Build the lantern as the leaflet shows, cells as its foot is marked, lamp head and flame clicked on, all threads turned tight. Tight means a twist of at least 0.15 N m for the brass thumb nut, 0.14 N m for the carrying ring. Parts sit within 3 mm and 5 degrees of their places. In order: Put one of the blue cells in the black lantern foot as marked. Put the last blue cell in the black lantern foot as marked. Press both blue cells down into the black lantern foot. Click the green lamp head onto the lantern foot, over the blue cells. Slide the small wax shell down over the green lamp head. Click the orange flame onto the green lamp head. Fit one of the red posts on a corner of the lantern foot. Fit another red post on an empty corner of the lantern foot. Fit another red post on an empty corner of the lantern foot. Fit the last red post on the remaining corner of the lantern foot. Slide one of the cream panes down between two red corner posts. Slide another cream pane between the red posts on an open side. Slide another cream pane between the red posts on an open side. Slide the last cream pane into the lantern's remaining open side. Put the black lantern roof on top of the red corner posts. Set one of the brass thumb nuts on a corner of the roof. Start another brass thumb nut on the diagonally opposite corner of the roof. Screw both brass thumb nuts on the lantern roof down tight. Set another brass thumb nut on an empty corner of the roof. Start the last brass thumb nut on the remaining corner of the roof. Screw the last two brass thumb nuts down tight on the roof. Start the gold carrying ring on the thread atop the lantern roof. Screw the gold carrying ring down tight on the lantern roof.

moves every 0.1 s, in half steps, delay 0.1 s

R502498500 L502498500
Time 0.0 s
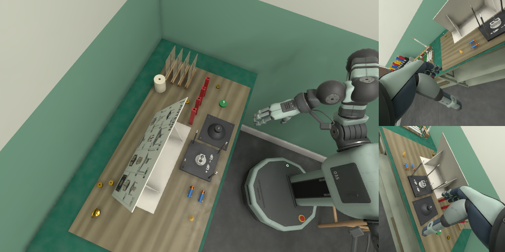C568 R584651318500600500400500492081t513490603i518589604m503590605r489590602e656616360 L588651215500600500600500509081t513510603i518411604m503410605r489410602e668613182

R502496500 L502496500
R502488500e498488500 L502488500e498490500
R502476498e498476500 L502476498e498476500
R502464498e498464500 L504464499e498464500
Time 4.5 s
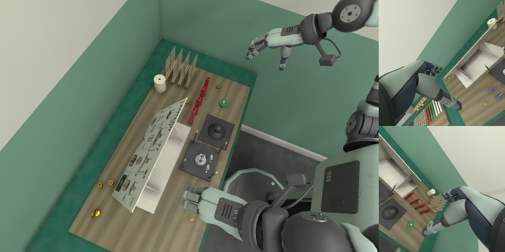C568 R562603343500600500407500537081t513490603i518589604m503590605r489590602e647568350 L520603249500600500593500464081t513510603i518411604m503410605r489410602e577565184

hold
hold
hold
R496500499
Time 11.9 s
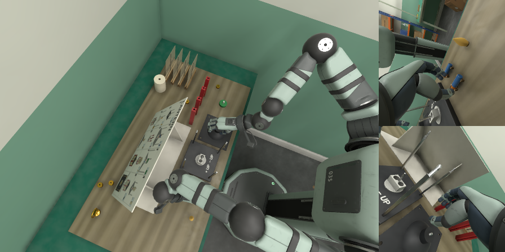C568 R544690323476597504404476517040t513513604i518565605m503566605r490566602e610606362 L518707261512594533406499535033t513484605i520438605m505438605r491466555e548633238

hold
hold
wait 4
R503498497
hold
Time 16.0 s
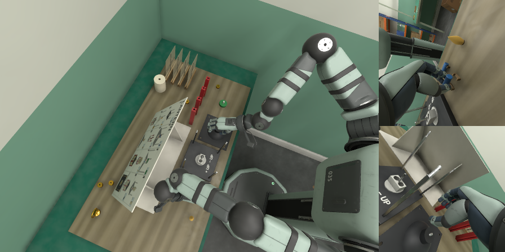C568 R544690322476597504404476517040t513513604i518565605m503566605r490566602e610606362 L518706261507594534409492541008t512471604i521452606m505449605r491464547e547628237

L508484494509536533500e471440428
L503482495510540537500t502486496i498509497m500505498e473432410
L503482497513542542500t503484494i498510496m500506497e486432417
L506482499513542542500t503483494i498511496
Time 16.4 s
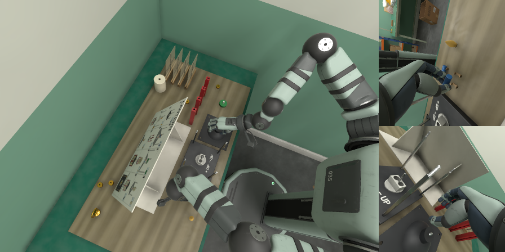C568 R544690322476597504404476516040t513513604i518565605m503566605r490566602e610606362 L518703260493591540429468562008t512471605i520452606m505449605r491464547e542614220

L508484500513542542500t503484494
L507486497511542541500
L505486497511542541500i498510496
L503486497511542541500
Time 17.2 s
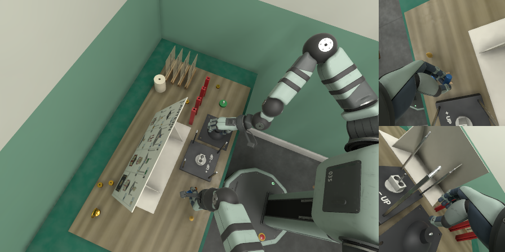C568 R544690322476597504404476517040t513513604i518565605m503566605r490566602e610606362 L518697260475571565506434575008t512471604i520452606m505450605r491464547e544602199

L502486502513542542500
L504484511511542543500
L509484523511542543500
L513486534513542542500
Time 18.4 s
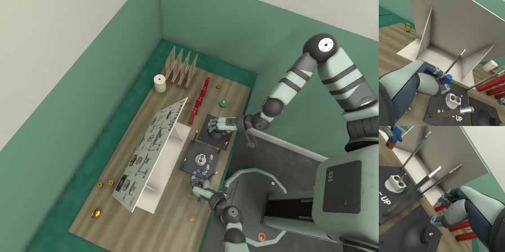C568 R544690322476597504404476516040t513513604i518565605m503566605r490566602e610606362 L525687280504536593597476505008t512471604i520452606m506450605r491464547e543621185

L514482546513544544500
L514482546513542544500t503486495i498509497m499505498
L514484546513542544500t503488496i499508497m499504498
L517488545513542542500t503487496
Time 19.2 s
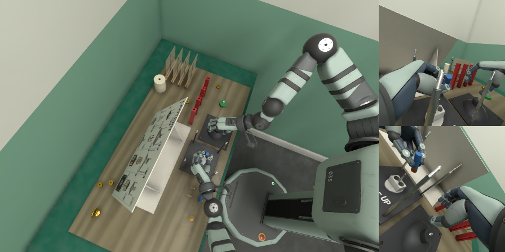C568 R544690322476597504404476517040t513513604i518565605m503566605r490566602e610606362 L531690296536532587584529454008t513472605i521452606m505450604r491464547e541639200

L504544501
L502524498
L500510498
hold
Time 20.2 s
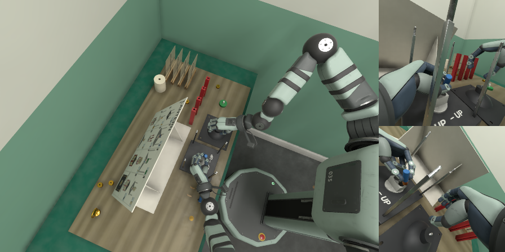C568 R544690322476597504404476517040t513513604i518565605m503566605r490566602e610606362 L531699297536532588584530454008t513472605i521452606m505450604r491464547e542644202

L498498500
hold
Li497509497
Lt502484495
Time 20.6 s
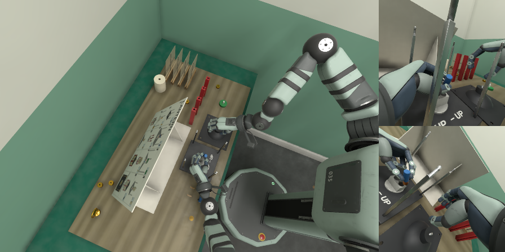C568 R544690322476597504404476517040t513513604i518565605m503566605r490566602e610606362 L531699297536532588584530454008t513472605i521452606m505450604r491464547e542645202

Lt502486495
L502498498496500499500t502484494i498510496
L502498498490498500500t502482494i498511496m500505499
L502498498485494501500t502485495i498509497m501504499
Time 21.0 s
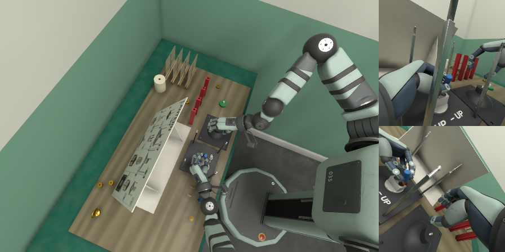C568 R544690322476597504404476517040t513513604i518565605m503566605r490566602e610606362 L531699297536534587584529454008t513472604i520452606m505450604r491464547e542643202

L504498499484492500500t502487496m501503499
L504500499485494501500
L504500499490498500500
L504498501
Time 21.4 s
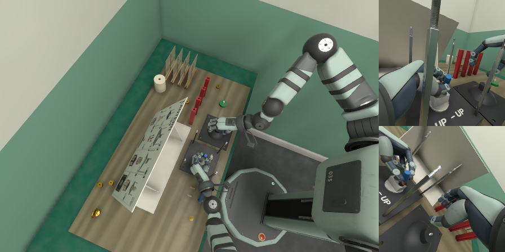C568 R544690322476597504404476517040t513513604i518565605m503566605r490566602e610606362 L531699297531543584586525455008t512471605i520452606m506449605r491464547e541637202

L504498501498500500500
hold
hold
hold
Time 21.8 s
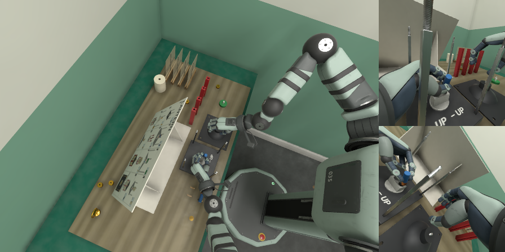C568 R544690322476597504404476517040t513513604i518565605m503566605r490566602e610606362 L531699297532545584586524455008t512471605i520452606m506450605r491464547e541636202

hold
L502498498500498502500
L502498498498498502500
L502500498
L502504498
L502506498500500502500
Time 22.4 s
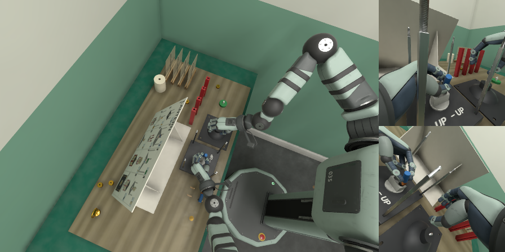C568 R544690322476597504404476517040t513513604i518565605m503566605r490566602e610606362 L531699297531546584586524455008t512472605i520452606m506450605r491464547e541636202

L502504498
L502502498
L504500499
L507500497
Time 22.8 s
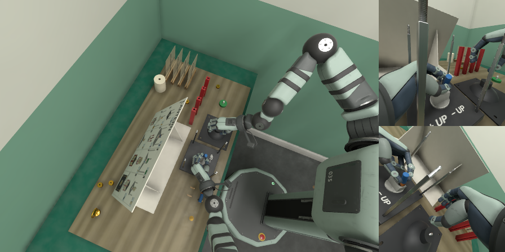C568 R544690322476597504404476517040t513513604i518565605m503566605r490566602e610606362 L531701297530546583586525455008t512472605i520452606m506450605r491464547e541637202

hold
L505500497
L505500497
L503500497499500496500
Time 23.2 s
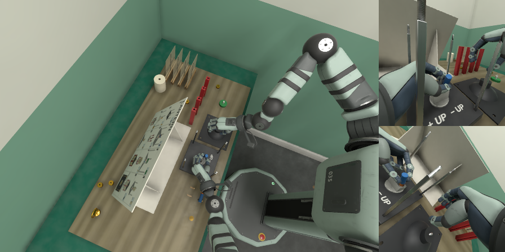C568 R544690322476597504404476517040t513513604i518565605m503566605r490566602e610606362 L532701297530546584586525455008t512471605i520452606m506449605r491464547e541637202

L502500498495500493500
L500500500492500488500
L498500502491500486500
L495500503490500481500
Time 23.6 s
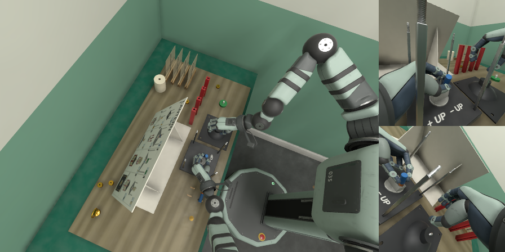C568 R544690322476597504404476517040t513513604i518565605m503566605r490566602e610606362 L532701297533547582587517455008t512471605i520452606m506449605r491464547e541634202

L495498503490500479500
L495498503490500481500
L495500503489500483500
L498502502493500486500
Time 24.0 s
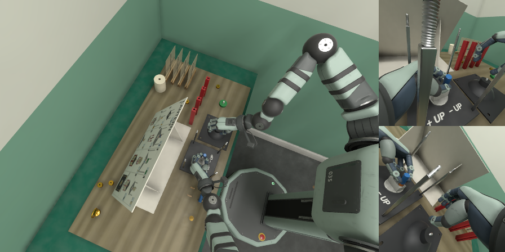C568 R544690322476597504404476517040t513513604i518565605m503566605r490566602e610606362 L531701297540548578589502454008t512471605i520452606m506449605r491464547e540629203

L500502500494500490500
L500502500
hold
hold
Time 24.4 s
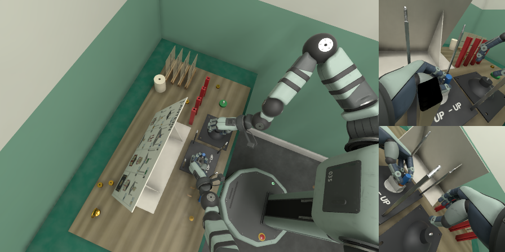C568 R544690322476597504404476517040t513513604i518565605m503566605r490566602e610606362 L530702297542549576589495454008t512471605i520452606m506449605r491464547e540628204

hold
hold
Li499508497m499504499
L504500501
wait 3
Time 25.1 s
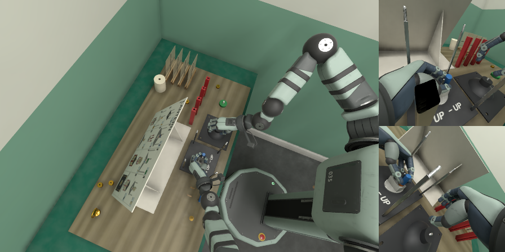C568 R544690322476597504404476517040t513513604i518565605m503566605r490566602e610606362 L530702297542549576589495454008t512471605i521452606m505449605r491464547e540628204

Lt501493498i499504499m500502499
L502498500t500501500i499500500m500501500
Li500499500m500499500
hold
L502500500t500501500i500499500m500498500
Li500499500
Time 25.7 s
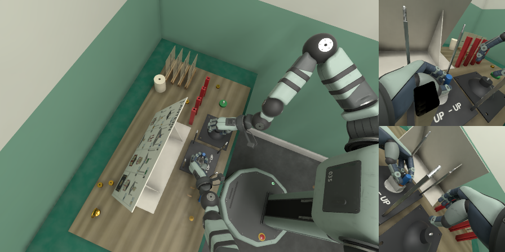C568 R544690322476597504404476517040t513513604i518565605m503566605r490566602e610606362 L530702298542549576589495454012t512474605i521450606m505448605r491464547e540628204

Lt500505500i500495500m500495500
Lt500507500i500490499m500492500r500501504
Lt501510500i499488499m500489500
Lt501506500i499492499m500493500r500501504
Lm500497500r500501504
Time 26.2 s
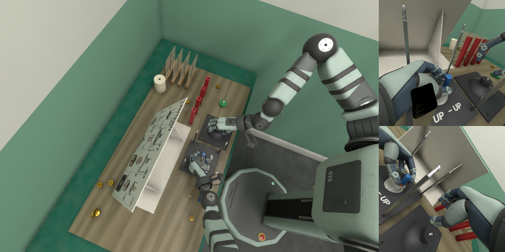C568 R544690322476597504404476517040t513513604i518565605m503566605r490566602e610606362 L530702298542549576589495454030t512482605i520440605m505438605r491465550e540628204

Li500499500m500501500r500501504
Lm500501500r500501504
hold
hold
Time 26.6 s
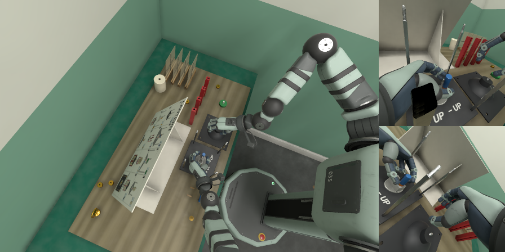C568 R544690322476597504404476517040t513513604i518565605m503566605r490566602e610606362 L530702298542549576589495454033t513483605i520438605m505438605r492466555e540628204

hold
L502496498
hold
L497496493
L492496482
L485494468
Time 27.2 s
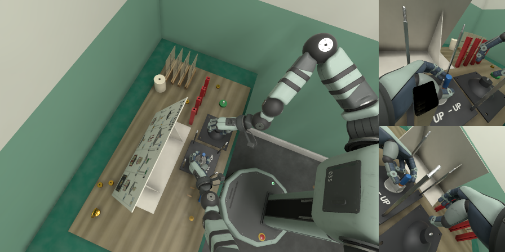C568 R544690322476597504404476517040t513513604i518565605m503566605r490566602e610606362 L530702297542549576589495454033t513483605i520438605m505438605r491466555e540628203

L476492450
L466486433
L457476417
L462470414493500505500
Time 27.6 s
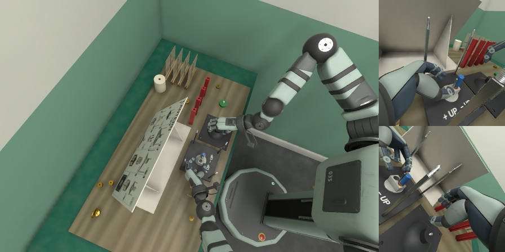C568 R544690322476597504404476517040t513513604i518565605m503566605r490566602e610606362 L524700286542549576589495454032t513483605i520438605m505439605r491466555e541624193

L476470423477500511500e515438452
L496480446461498518500
L514490466452498522500
L523500481448500523500
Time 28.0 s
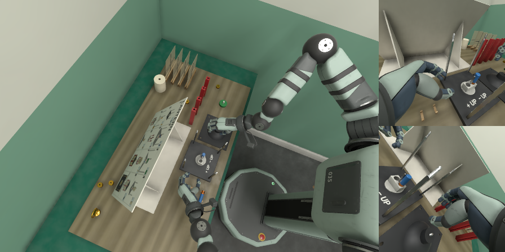C568 R544690322476597504404476516040t513513604i518565605m503566605r490566602e611606362 L519696271536566566590495456033t513483605i520438605m505438605r491466555e544609188

L524504483447500525500
L524504483447498525500
L524504483447498527500
L524504483447498527500
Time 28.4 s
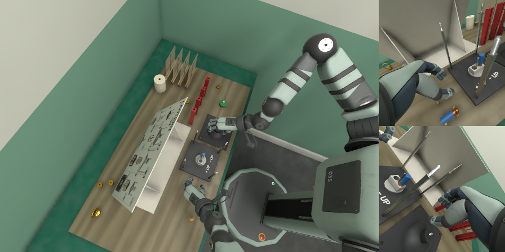C568 R544690322476597504404476517040t513513604i518565605m503566605r490566602e610606362 L523697266521591536591495459033t513483605i520438605m505438605r491466555e548593202

L524506483447498525500
L524506483445498525500
L524508483445498525500
L522508482450498524500
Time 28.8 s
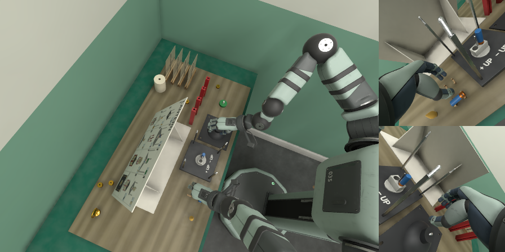C568 R544690322476597504404476517040t513513604i518565605m503566605r490566602e610606362 L527699261502600499593498462033t513483605i520438605m505438605r491466555e556586228

L520508484454498523500e543522610
L515516487465498519500e520540576
L510532492479498512500e493554541
L504538493489500504500e480552514
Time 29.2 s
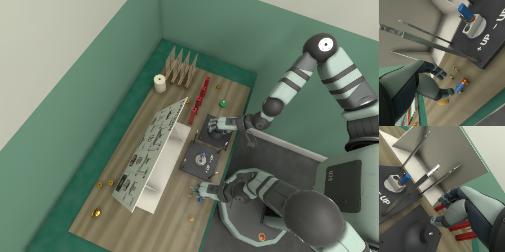C568 R544690323476597504404476517040t513513604i518565605m503566605r490566602e610606362 L530702258488595471593501464033t513483605i520438605m505438605r491466555e561593245

L501528494496500501500e480536500
L501512496e487518495
Le493510496
L502500498
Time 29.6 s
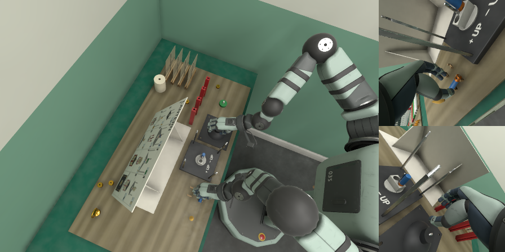C568 R544690322476597504404476516040t513513604i518565605m503566605r490566602e610606362 L530707257487594468593501464033t513483605i520438605m505438605r491466555e558598245

hold
hold
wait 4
L501498496
hold
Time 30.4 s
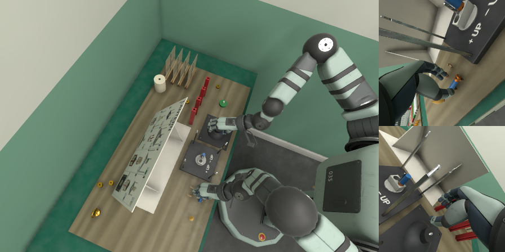C568 R544690323476597504404476517040t513513604i518565605m503566605r490566602e610606362 L530707257487594468593501464033t513483605i520438605m505438605r491466555e558598245

hold
hold
L500510498t500496500i500504500m500503500
L500522498t500494500i500505500m500505500
L501528496i500505500
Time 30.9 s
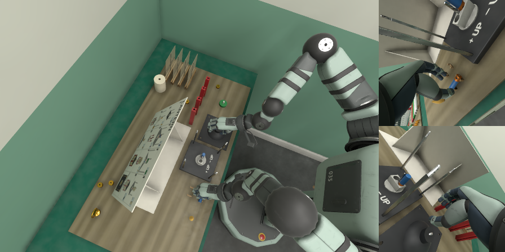C568 R544690323476597504404476517040t513513604i518565605m503566605r490566602e610606362 L530708257487594468593501464029t513482605i520440605m505439605r491466555e557600245

L500526498t500495500i500505500m500505500
L500522498t500495500i500505500m500505500
L500516498t500495500i500505500m500505500
Lt500495500i500505500m500505500
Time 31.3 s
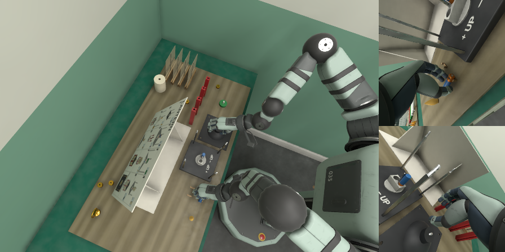C568 R544690323476597504404476517040t513513604i518565605m503566605r490566602e610606362 L530713257487594468593501464017t513475605i520446605m505446605r491466555e556605247

L502502498t499495500i500505500m500505500
Lt499500500i500506500m500505500
Li500506500m499500500
Lt500500499i500507499m500499499
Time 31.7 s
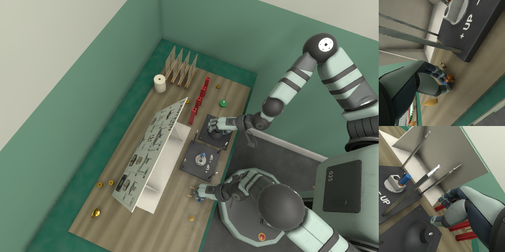C568 R544690323476597504404476517040t513513604i518565605m503566605r490566602e610606362 L530714257487594468593501464011t513474605i520450606m505450606r491466555e556605247

Li500508499
Lt501490498i499505498m500504499
Lt501484495i498506497m500507498r500500498
Lt502480493i498508496m499509497
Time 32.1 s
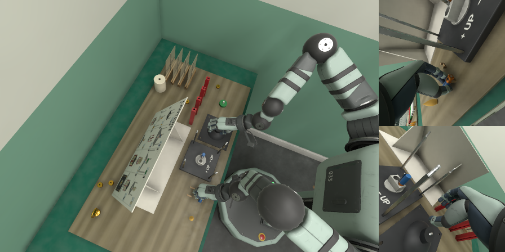C568 R544690323476597504404476517040t513513604i518565605m503566605r490566602e610606362 L529714257486594468593501464010t512474605i521452606m505450605r491466555e556605247

Lt502482494i498510496r500500497
L503500497
L503490497m500508497r500500498
L502476498r500500498
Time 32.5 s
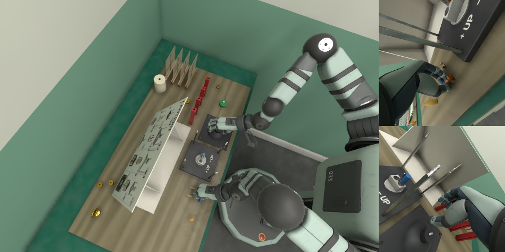C568 R544690323476597504404476517040t513513604i518565605m503566605r490566602e610606362 L530714257487594468593501464008t512472605i521452606m505451605r492466552e557604247

L501458504507498497500t501488497i498507498m500506498r500500498
L500450510518496492500t501488496r500500498
L498454520530494484500r500500498
L494462527541492481500r500499498
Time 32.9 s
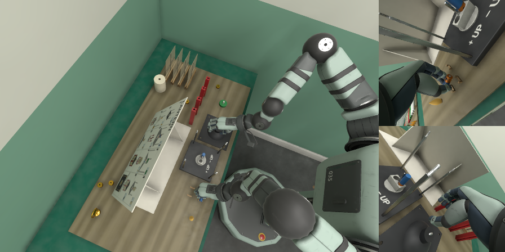C568 R544690323476597504404476517040t513513604i518565605m503566605r490566602e610606362 L530706259491597476594500466008t512473605i520452606m505451605r492466550e555594238

L493466533548490476500
L494466536551488474500t502486496i499507497m500506497r500499498
L494466536553488475500
L494468536553490475500t501487496r500499499
